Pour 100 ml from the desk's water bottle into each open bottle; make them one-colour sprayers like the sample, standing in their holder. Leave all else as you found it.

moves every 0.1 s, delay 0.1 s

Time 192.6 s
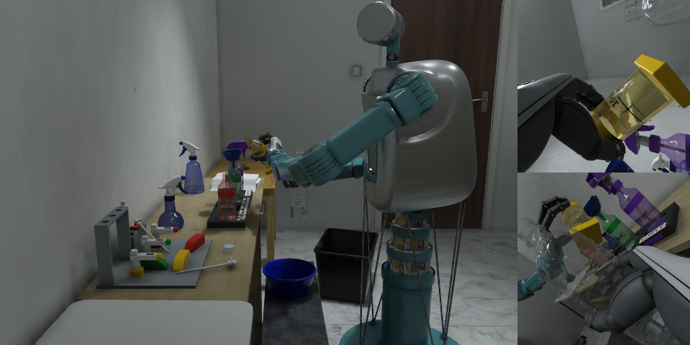C513 R539603672522493403402503478039t514516623i521575625m504566628e614588696 L498567655432515571459573445051t514488624i522422625m504422625e538558539

L494497507509503490500t502486499i499508499
L494498507509503490500
Rt503524496 L495498505508502491500
L496498503506501491500
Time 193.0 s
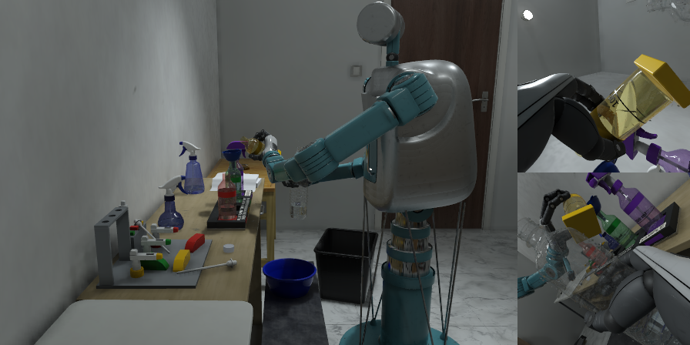C513 R539603672522493403402503478039t514516623i521575625m504566628e614588696 L495566657437514576467584457051t514489624i521423625m504422625e537558545

L496498502504500491500
L495498502504500492500
L495498502504500493500
L497498501503500493500
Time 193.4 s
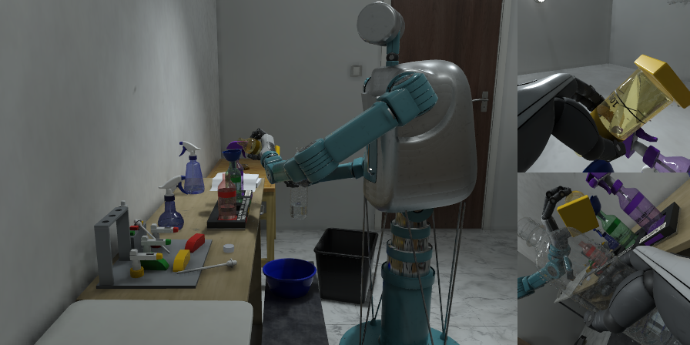C513 R539603672522493403402503478039t514516623i521575625m504566628e614588696 L494565658439516578477590463051t514489624i521423625m504422625e538558546

L498498500503500493500t503485499
L498499500503500495500
L498499500503500495500
L498499500502500495500
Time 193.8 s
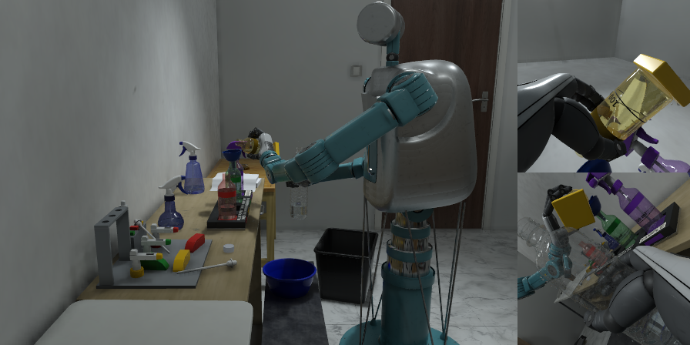C513 R539603672522493403402503478039t514516623i521575625m504566628e614588696 L493565659441518578484593467051t515489624i521423625m504422625e538559547

L498499499502500496500
L499499499502500497500
hold
L500499500500500499500
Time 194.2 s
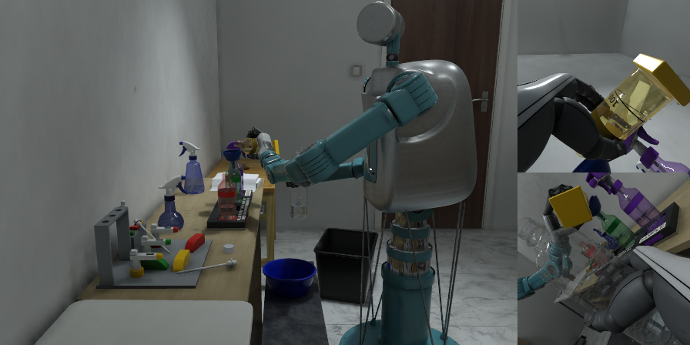C513 R539603672522493403402503478039t514516623i521575625m504566628e614588696 L492565658441519579489594469051t515489625i521423625m504422625e538559547

hold
hold
hold
L500499499502500497500
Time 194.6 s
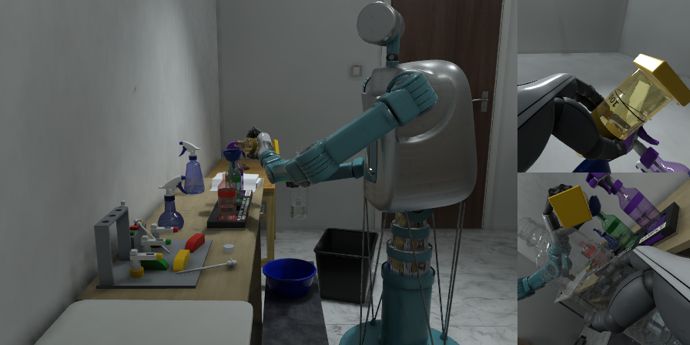C513 R539603672522493403402503478039t514516623i521575625m504566628e614588696 L492565658441519579489594469051t515489625i521423625m504422625e538559547

L500498499503500494500
L501498499503500493500
L501498500503500494500t501485498i500509499m500505499
L500498500503500495500
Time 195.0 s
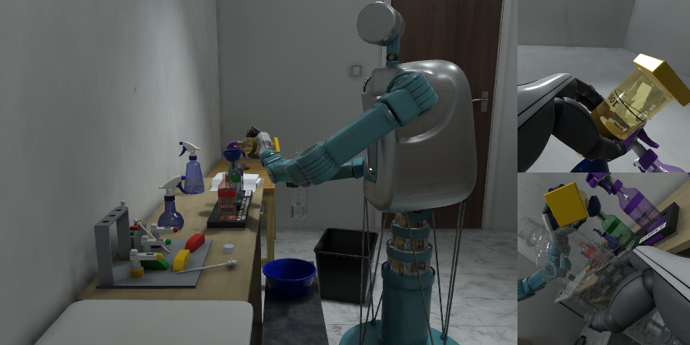C513 R539603672522493403402503478039t514516623i521575625m504566628e614588696 L492564658443520580497596473051t515489624i521423625m504422625e539561547

L500498500502500495500
L500498500502500496500
L500498500502500497500
L500498500501500498500
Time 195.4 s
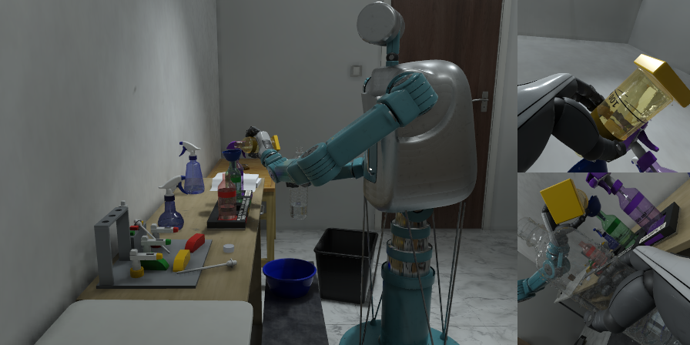C513 R539603672522493403402503478039t514516623i521575625m504566628e614588696 L492564658444521580502597476051t515489624i521423625m504422625e540561547

L500498500501500498500
hold
hold
hold
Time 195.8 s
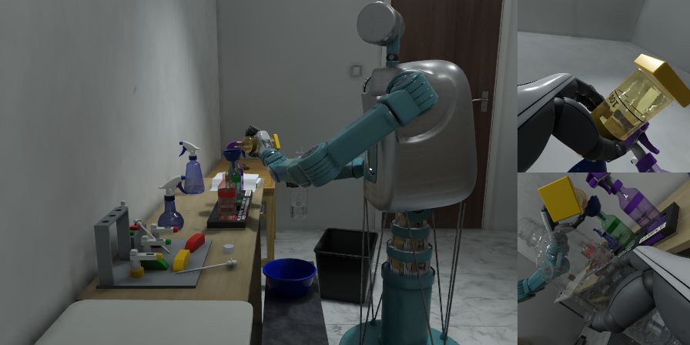C513 R539603672522493403402503478039t514516623i521575625m504566628e614588696 L492563658445521580504597477051t515489624i521423625m504422625e540561547

hold
hold
hold
hold
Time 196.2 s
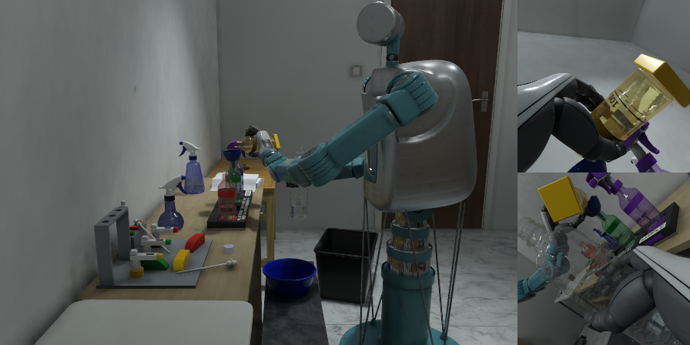C513 R539603672522493403402503478039t514516623i521575625m504566628e614588696 L492563658445521580504597477051t515489624i521423625m504422625e540561547

L500499499500500499500
L500499499501500498500
L500498500501500497500
L500498500501500497500
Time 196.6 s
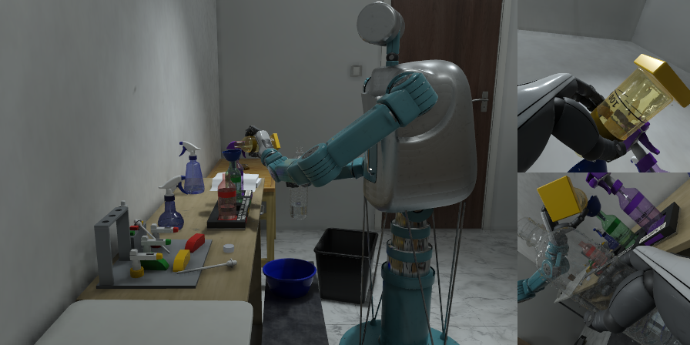C513 R539603672522493403402503478039t514516623i521575625m504566628e614588696 L492563658445522581506597478051t515489624i521423625m504422625e540562547

hold
hold
hold
hold
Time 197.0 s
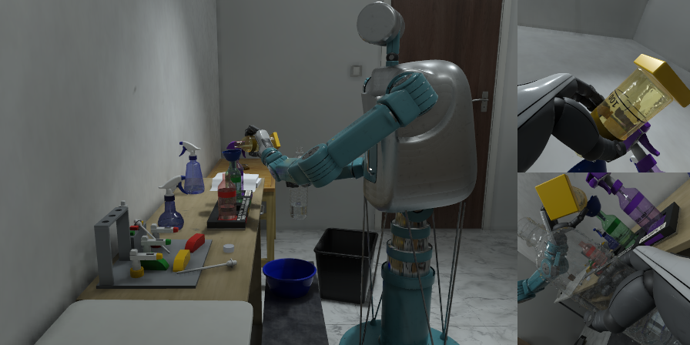C513 R539603672522493403402503478039t514516623i521575625m504566628e614588696 L492563658445522581507597478051t515489624i521423625m504422625e540562546

hold
hold
hold
hold
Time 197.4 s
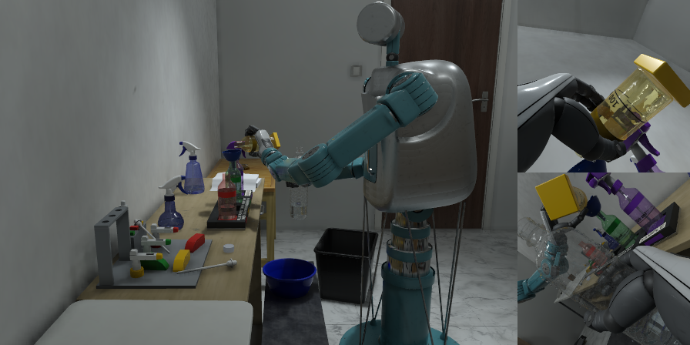C513 R539603672522493403402503478039t514516623i521575625m504566628e614588696 L492563658445522581507597478051t515489624i521423625m504422625e540562546

hold
hold
L500499500501500499500
hold
